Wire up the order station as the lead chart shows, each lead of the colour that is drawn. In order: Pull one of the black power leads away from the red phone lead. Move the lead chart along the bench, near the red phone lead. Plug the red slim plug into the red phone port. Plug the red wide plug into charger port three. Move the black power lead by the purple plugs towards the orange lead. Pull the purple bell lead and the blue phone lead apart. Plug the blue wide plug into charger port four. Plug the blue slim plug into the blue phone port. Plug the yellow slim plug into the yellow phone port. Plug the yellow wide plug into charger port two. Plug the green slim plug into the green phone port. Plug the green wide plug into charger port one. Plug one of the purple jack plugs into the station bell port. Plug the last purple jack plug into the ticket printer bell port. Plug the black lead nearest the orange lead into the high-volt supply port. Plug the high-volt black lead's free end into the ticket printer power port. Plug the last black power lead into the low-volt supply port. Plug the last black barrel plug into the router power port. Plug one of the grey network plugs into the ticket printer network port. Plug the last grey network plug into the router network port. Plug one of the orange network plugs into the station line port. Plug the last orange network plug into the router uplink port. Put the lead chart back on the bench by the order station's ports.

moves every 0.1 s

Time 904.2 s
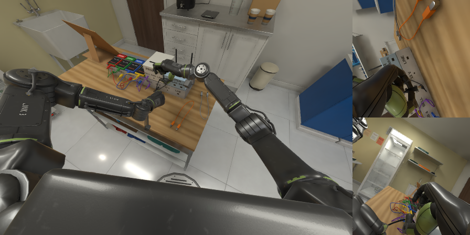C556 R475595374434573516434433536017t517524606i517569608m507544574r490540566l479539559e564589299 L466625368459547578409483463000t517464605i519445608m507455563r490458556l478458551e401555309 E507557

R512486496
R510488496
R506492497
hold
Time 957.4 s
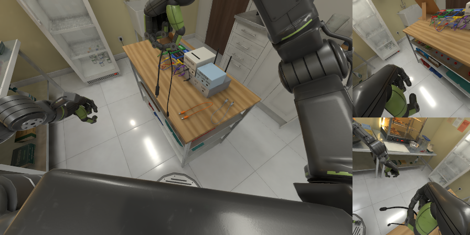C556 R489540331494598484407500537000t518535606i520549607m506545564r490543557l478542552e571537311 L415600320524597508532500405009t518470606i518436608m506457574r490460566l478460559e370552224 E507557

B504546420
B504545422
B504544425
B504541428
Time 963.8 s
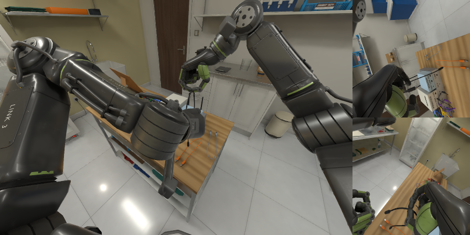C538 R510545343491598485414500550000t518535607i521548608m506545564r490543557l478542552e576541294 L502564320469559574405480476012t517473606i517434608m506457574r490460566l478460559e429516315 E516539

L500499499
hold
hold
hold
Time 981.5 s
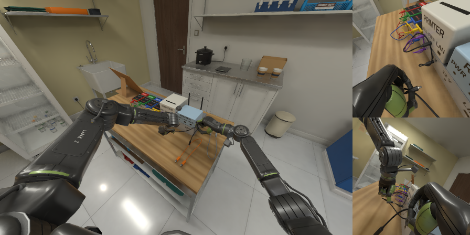C538 R527618371440573531445433550000t517536607i520549608m506546563r490543555l478542550e581604273 L488641387533592523584483449000t517464606i519446608m507455562r490458556l478458551e436557326 E516539

L501521505
L501515503
L500507500
hold
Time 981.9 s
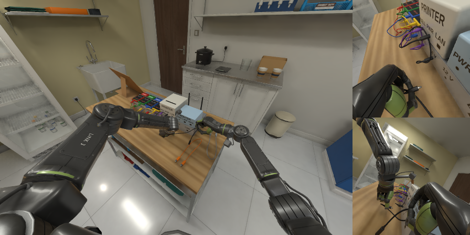C538 R527618371440573531445433550000t517536607i520549608m506546563r490543555l478542550e581604272 L488647389533591523584483448000t517464606i519446608m507455562r490458556l478458551e438562326 E516539

hold
L500498499
hold
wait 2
L500499499
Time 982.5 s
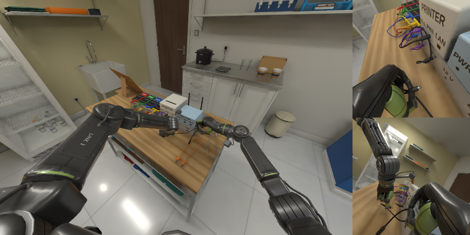C538 R527618371440573531445433550000t517536607i520549608m506546563r490543555l478542550e581604272 L488647389533591523584483449000t517464606i519446608m507455562r490458556l478458551e438562326 E516539

hold
hold
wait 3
L505500507498500501500
L510501514496499503500
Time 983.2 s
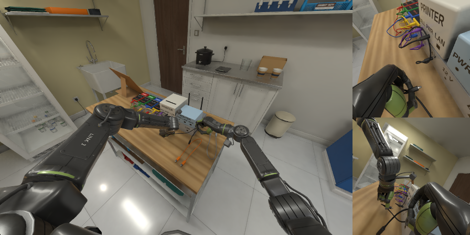C538 R527618371440573531445433550000t517536607i520549608m506546563r490543555l478542550e581604273 L489647390532592522584483449000t517464606i519446608m507455562r490458556l478458551e441562326 E516539

L512501516495499503500
L512500516496499502500
L510499513
L508498511500500501500
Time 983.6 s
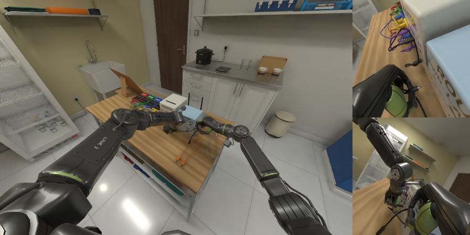C538 R527618371440573531445433550000t517536607i520549608m506546563r490543555l478542550e581604272 L494648397529594517585482451000t517464606i519446608m507455562r490458556l478458551e452567325 E516539

L506499509
L506499507
L503498503
hold
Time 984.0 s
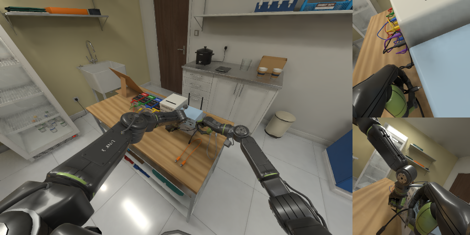C538 R527618371440573531445433550000t517536607i520549608m506546563r490543555l478542550e581604272 L496648401529594517585483451000t517464606i519446608m507455562r490458556l478458551e458570324 E516539

L499498499
hold
hold
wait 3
L499499497
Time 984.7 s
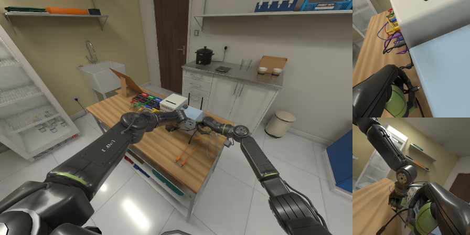C538 R527618371440573531445433550000t517536607i520549608m506546563r490543555l478542550e581604272 L496648401529594517585483451000t517464606i519446608m507455562r490458556l478458551e459570324 E516539

hold
hold
L499498499
hold
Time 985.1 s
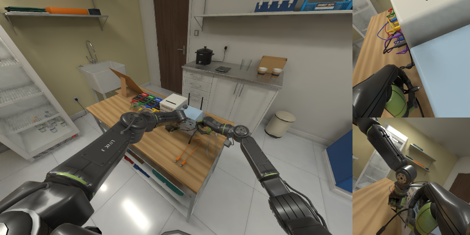C538 R527618371440573531445433550000t517536607i520549608m506546563r490543555l478542550e581604272 L496648401529594517585483451000t517464606i519446608m507455562r490458556l478458551e458570324 E516539

L499498498501500499500
L498497496502501498500
L497496496504503497500
L497496496506503497500
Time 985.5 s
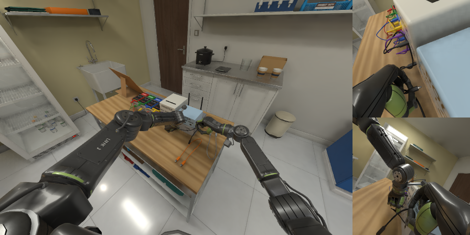C538 R527618371439573531445433550000t517536607i520549608m506546563r490543555l478542550e581604272 L495647400532592521584483448000t517464606i519446608m507455562r490458556l478458551e454568325 E516539

L498496497505503497500e490494503
L501497500503502498500
L502498501
hold
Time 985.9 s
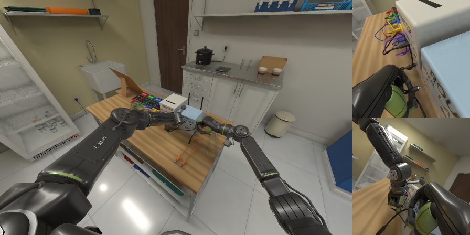C538 R527617371440573531445433550000t517536607i520549608m506546563r490543555l478542550e581604272 L496647401535591524582483445000t517464606i519446608m507455562r490458556l478458551e451566325 E516539

hold
L500499499
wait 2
L502500501497499502500
L503502502495498503500
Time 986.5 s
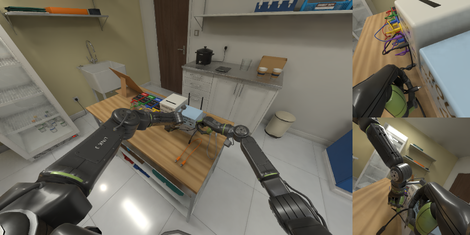C538 R527617371440573531445433550000t517536607i520549608m506546563r490543555l478542550e581604272 L496647401533592522583483446000t517464606i519446608m507455562r490458556l478458551e453567325 E516539

L503502500496499502500
L502499500
L501498500
L500498500
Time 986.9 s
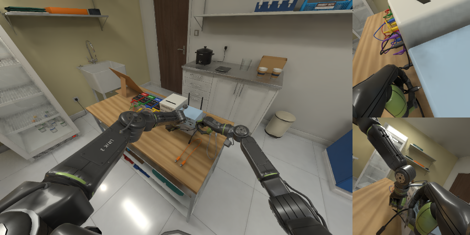C538 R527617371440573531445433550000t517536607i520549608m506546563r490543555l478542550e581604272 L497648402532593519583482447000t517464606i519446608m507455562r490458556l478458551e457569324 E516539

hold
L501499500
L500499500
hold
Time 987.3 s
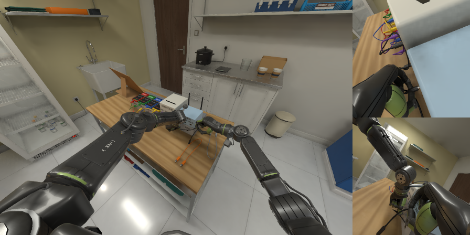C538 R527618371440573531445433550000t517536607i520549608m506546563r490543555l478542550e581604273 L497648403532593519583482448000t517464606i519446608m507455562r490458556l478458551e458570324 E516539

L500498499
L501499499
L502498499
L502496499
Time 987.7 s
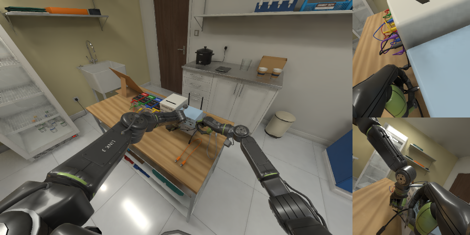C538 R527617371440573531445433550000t517536607i520549608m506546563r490543555l478542550e581604273 L497648403532593519583482448000t517464606i519446608m507455562r490458556l478458551e459570324 E516539

L501496500
L500497500500500500500
L502498500
hold
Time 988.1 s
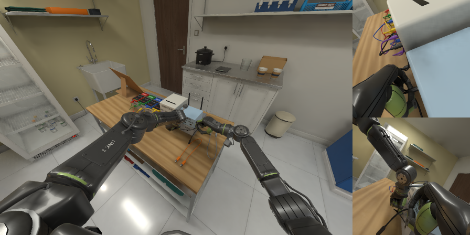C538 R527617371440573531445433550000t517536607i520549608m506546563r490543555l478542550e581604273 L498648403531593519583482448000t516464606i519446608m507455562r490458556l478458551e459570324 E516539

hold
hold
L503497501499498501500
L504496501498496501500
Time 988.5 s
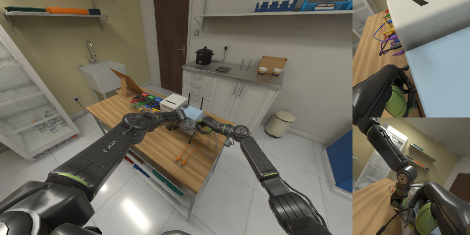C538 R527617371440573531445433550000t517536607i520549608m506546563r490543555l478542550e581604273 L498648404531593519584483449000t516464606i519446608m507455562r490458556l478458551e462571323 E516539

L505495501498495501500
L506495501498495501500
L507497500499497500500t505479487i504520486r500499499
L507497500500499499500
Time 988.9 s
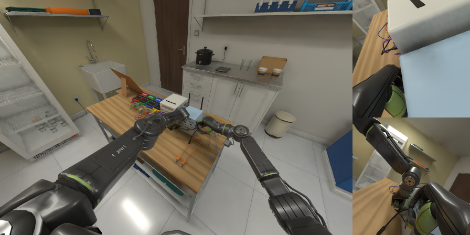C538 R527617371440573531445433550000t517536607i520549608m506546563r490543555l478542550e581604273 L499647404528594518588482456000t514464606i519445608m507455562r490458556l478458551e471574320 E516539

Le523507490
L505498499500500500500
hold
L504497497500500500500
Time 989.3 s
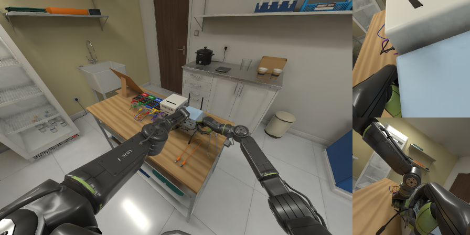C538 R527618371439573531445433550000t517536607i520549608m506546563r490543555l478542550e581604273 L499648405528594518588482456000t514464606i519445608m507455562r490457556l478458551e477576317 E516539

hold
hold
L503497496e492497505
L503497495e486495508
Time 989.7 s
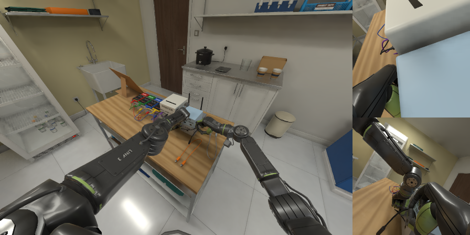C538 R527618371440573531445433550000t517536607i520549608m506546563r490543555l478542550e581604273 L499647405528594518588482457000t514463606i519445608m507455562r490457556l478458551e476576318 E516539

L503496495
L503496495
L503496495
hold
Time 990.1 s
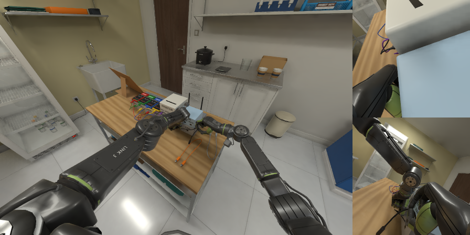C538 R527618371440573531445433550000t517536607i520549608m506546563r490543555l478542550e581604272 L499647404528594518588482457000t515463606i519445608m507455562r490457556l478458551e472574319 E516539

Li504521485
L504496496
Lt504485492i503515490m500500503r500501502l500501501
Lt503497497i500502496m500501506r500502506l501503503
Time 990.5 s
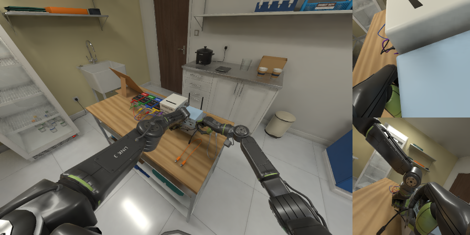C538 R527617371440573531445433550000t517536607i520549608m506546563r490543555l478542550e581604272 L499647404528594518588482457000t515464606i519445608m507455563r490457556l478459551e473574319 E516539

Lt503506501i499492499m500503509l501502507
Lt502508502i499491499m500501509r500501508
Lt501508502i499492500r500501505l500500504
Lt500503500i499495500m500499502
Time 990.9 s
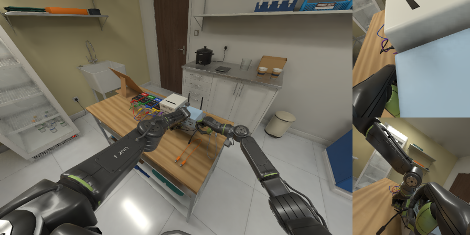C538 R527618371439573531445433550000t517536607i520549608m506546563r490543555l478542550e581604272 L500647404529594518588481456009t518470607i518436607m507457573r490460565l479461558e473574319 E516539

Lt500500499i500499500m500499501r500500501l500500501
Li500502500
L496495495
L494492491
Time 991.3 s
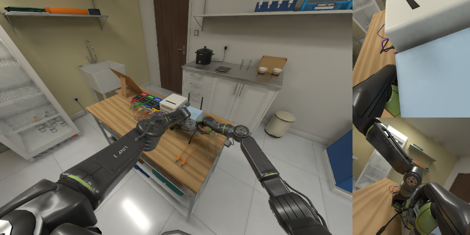C538 R527618371439573531445433550000t517536607i520549608m506546563r490543555l478542550e581604272 L500646403529594518588482456009t518471606i518435608m507456574r490460566l479461559e470573320 E516539

L491489489
L492488488
L493484489
L493481489
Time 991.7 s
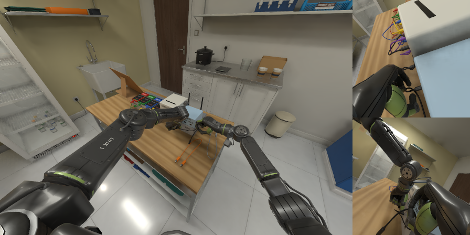C538 R527617371439573531445433550000t517536607i520549608m506546563r490543555l478542550e581604272 L497641399528594518588482456009t518471606i518436608m507456574r490460566l479461559e457565325 E516539

L493478489
L494478490
L495481492
L496485494
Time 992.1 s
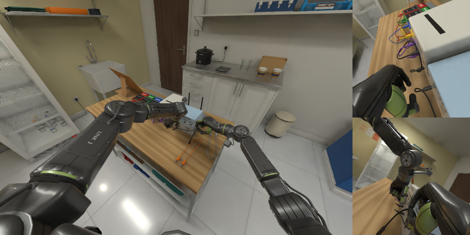C538 R527618371439573531445433550000t517536607i520549608m506546563r490543555l478542550e581604272 L494633396529594518588482456009t518471606i518436608m507456574r490460566l479461559e449559326 E516539

L498491496
hold
L500499498
hold
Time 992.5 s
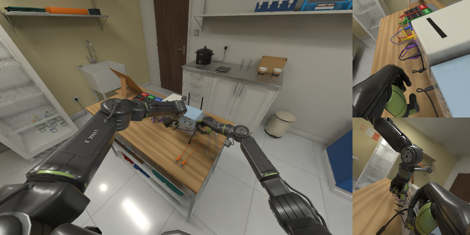C538 R527618371440573531445433550000t517536607i520549608m506546563r490543555l478542550e581604272 L494631395529594518588482456009t518471606i518436608m507456574r490460566l479461559e447557326 E516539

L499497498
L495488494
L490479490
L485472486500501500500
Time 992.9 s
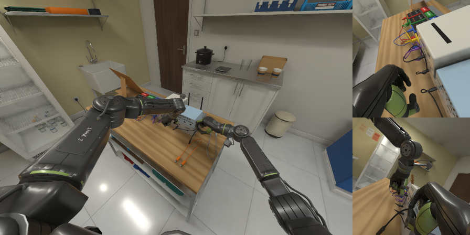C538 R527617371439573531445433550000t517536607i520549608m506546563r490543555l478542550e581604272 L491625392529594518588482456009t518471606i518436608m507456574r490460566l479461559e443554326 E516539

L483470482499504501500t500502500i500498500
L484477474498511505500
L487488466498517508500i500498500
L490498463497522509500e476488494
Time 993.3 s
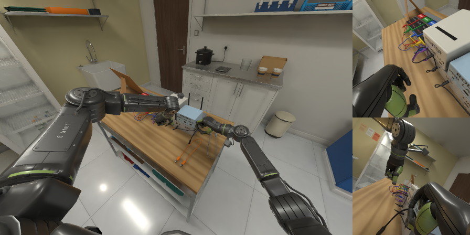C538 R527618371440573531445433550000t517536607i520549608m506546563r490543555l478542550e581604272 L485618380523597511579488440012t517472606i518434608m507456574r490460566l479461559e430547324 E516539

R499498499 L491504462497525510500
R496495499500499500500 L493506464497526511500
R492492499500498500500 L494506467497526512500
R489490499500497500500 L495505471497525512500
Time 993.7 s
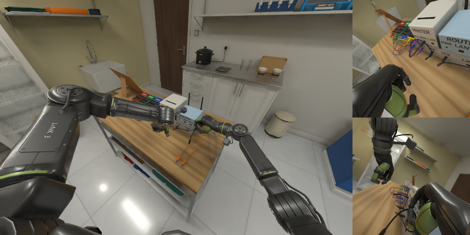C538 R525616371439573530444433549000t517536607i520549608m506546563r490543555l478542550e581603274 L481621365508600500552496415012t518472606i518434608m507456574r490460566l479461559e422544322 E516539

R487489499501496500500 L496503476498525511500e494494497
R485488500501496500500 L497502480499526511500e495492497
R484488499500496500500 L498502483499526511500e495493497
R484490499500496500500 L500502486499526511500e497495498
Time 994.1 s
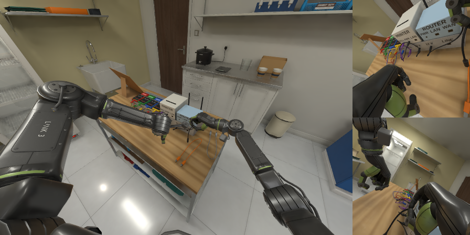C538 R518611371437573526441433545000t517536607i520549608m506546563r490543555l478542550e578601277 L479622357491600499515500401012t518472606i518434608m507456574r490460566l479461559e419540320 E516539

R484490500500496500500 L501502487500525512500e501497500
R484492500500496500500 L503502488501525512500e497505500
R485494500500497500500 L504503489502525511500
R485496500500497500500 L505503489502525511500
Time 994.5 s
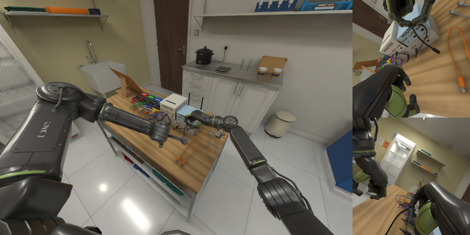C538 R511608372436573523438433542000t517536607i520549608m506546563r490543555l478542550e574598280 L479624353474596508477502403012t518472606i518434608m507456574r490460566l479461559e418541320 E516539

R485495500500497500500 L506502490503526511500e498506500
R485496500500497500500 L507503491504526512500e499508501
R485497500500497500500 L507504491505525512500e499510501
R486497500 L508503491506525511500e501509501
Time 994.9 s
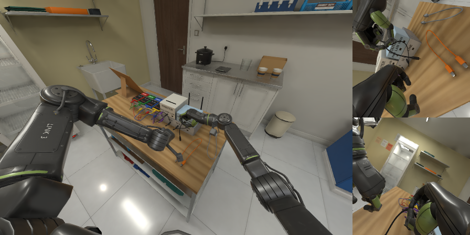C538 R504608372435574519436434539000t517536607i520549608m506546563r490543555l478542550e569595284 L482625350464590526442500419012t518472606i518434608m507456574r490460566l479461559e417543320 E516539

R488498499500498500500 L508504491507524511500e499512501
R490496499501498500500 L509503492508524512500e499514501
R492498499501498500500 L509505492509524512500e499514501
R496498499 L509504493510524511500e499514500
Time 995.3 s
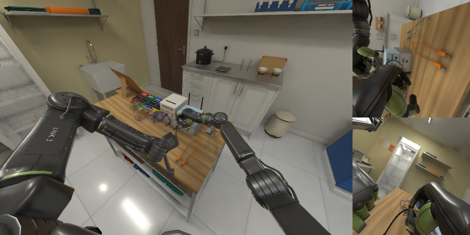C538 R500607373435573518435433537000t517536607i520549608m506546563r490543555l478542550e566594285 L486627348462578550417495445012t518472606i518434608m507456574r490460566l479461559e417549321 E516539

Re497497502 L508504493511523512500e495518499
Re499500501 L507505493511522512500e496517498
L507505495512522511500e494517497
L505504501512520510500e493514496
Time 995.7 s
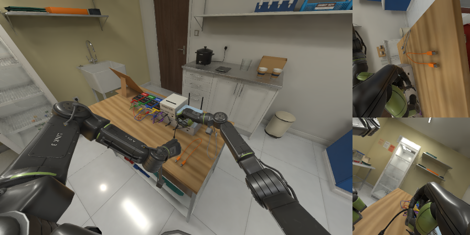C538 R500607373435573518435433537000t517536607i520549608m506546563r490543555l478542550e565594286 L489629347471561574404487474012t518472606i518434608m507456574r490460566l479461559e415556320 E516539

L503504507510517508500e490510495
L502502513506510505500e491506496
L501500516502504502500e496501498
L502499511
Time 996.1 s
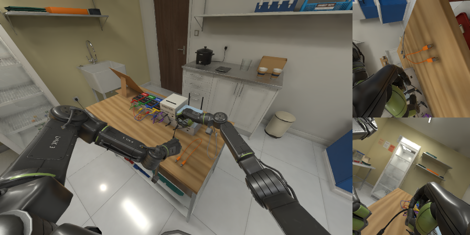C538 R500607373435573518435433537000t517536607i520549608m506546563r490543555l478542550e566594286 L490629354477553582403482485012t518472606i518434608m507456574r490460566l479461559e412559318 E516539

L501499503
hold
hold
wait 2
L501499499
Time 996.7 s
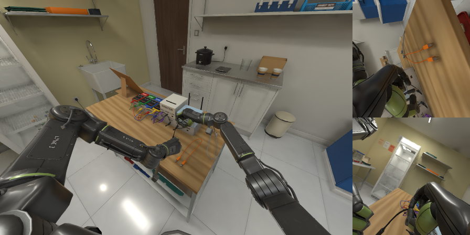C538 R500607373435573518435433537000t517536607i520549608m506546563r490543555l478542550e566594286 L490630354477553581403482485012t518472606i518434608m507456574r490460566l479461559e412559318 E516539

hold
L501499499
L501499499
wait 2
L505500508501500501500t500501500
L509501518503500501500
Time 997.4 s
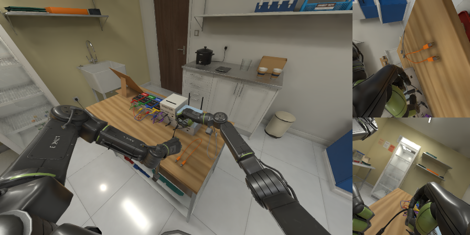C538 R500607373435573518435433537000t517536607i520549608m506546563r490543555l478542550e566594286 L491630356477553582403482485012t518473606i518434608m507456574r490460566l479461559e413559319 E516539

L511501522503501501500
L510501521503501502500
L506500517e509498504
L501500513e505497502
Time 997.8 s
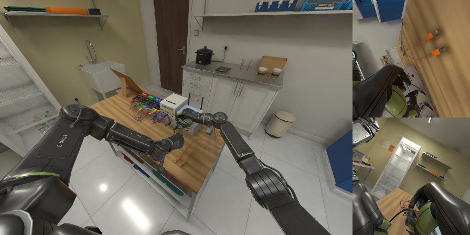C538 R500607373435573518435433537000t517536607i520549608m506546563r490543555l478542550e565594285 L494631365477549584403480485013t518473606i518434608m507456574r490460566l479461559e418559321 E516539

L499499510501500500500e502498501
L499499508
L500499505
hold
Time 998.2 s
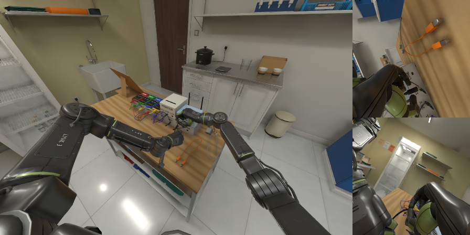C538 R500607373435573518435433537000t517536607i520549608m506546563r490543555l478542550e566594286 L494631369477549584403480485013t518473606i518434608m507456574r490460566l479461559e418558321 E516539

hold
hold
L500498499
L499498500t500495500i500505500
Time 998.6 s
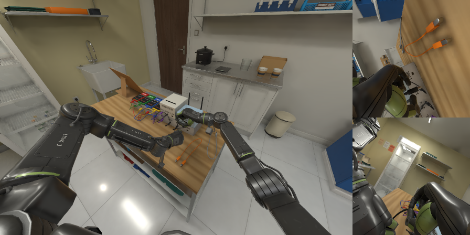C538 R500607373435573518435433537000t517536607i520549608m506546563r490543555l478542550e566594286 L494630369477549584403480485013t518473606i518434608m507456574r490460566l479461559e418558321 E516539

hold
Li501505500
Lt500498500i501505500
Li501505500
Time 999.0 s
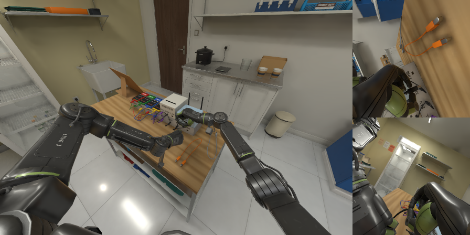C538 R500607373435573518435433537000t517536607i520549608m506546563r490543555l478542550e566594286 L493630369477549584403480485004t518468606i519441608m507456574r490460566l479461559e418558321 E516539

Lt500498500i500505500
Lt500497500i500505500
Lt500496500i500505500
Lt500498499i500503499m500500499
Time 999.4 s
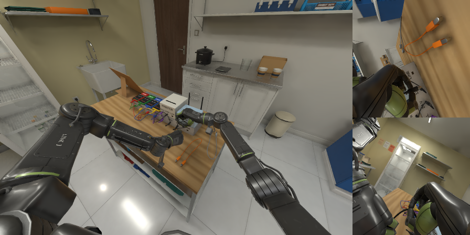C538 R500607373435573518435433537000t517536607i520549608m506546563r490543555l478542550e566594286 L493630369477549584403480485001t517466607i518444609m507456574r490460566l479461559e418558321 E516539

Lt501495497i501505497m500500497r500500498l500500498
Lt501493496i502507495r500500497l501500497
Lm500500497
Lt500492497i501508496m500500497r500500497l501499497
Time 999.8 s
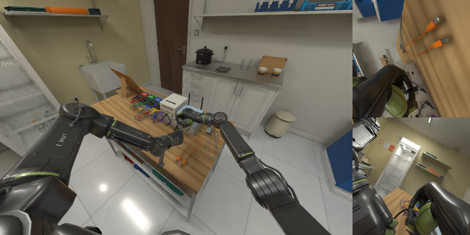C538 R500607373435573518435433537000t517536607i520549608m506546563r490543555l478542550e566594286 L493630369477549584403480485000t518466606i520445608m507456571r490460563l479461556e418558321 E516539

Lt501493497m500500497r500500497
Li501507496m500500497l500500498
Lt502490496i502509495m500500497r500500497l500500498
Lt502484491i503515490m500500497
